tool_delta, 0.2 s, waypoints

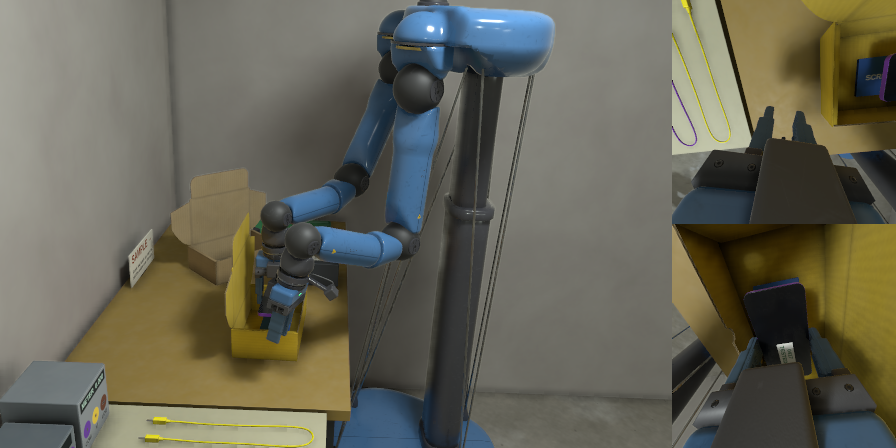R -124 709 1369, 0 100 0, -100 0 4, 68. L -98 674 1143, -22 97 0, 33 8 94, 29. Base. Camera 798, 1 34 94, 100 -4 0

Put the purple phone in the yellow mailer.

R500500528500500500497 L500500500 B500500500
